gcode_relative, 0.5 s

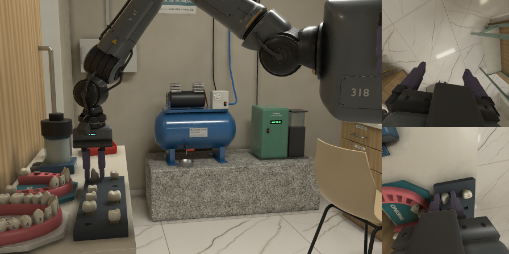R 212 -686 40, 0 0 -100, -57 82 0, 26. L 321 12 320, 0 0 -100, 0 -100 0, 94. Base. Camera 1015 -56 333, -90 -40 -17, -41 91 0

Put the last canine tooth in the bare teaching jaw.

T1 G91 G1 X0.4 Y0.1 Z10.0 A0.0 B0.0 C0.0 S9.2
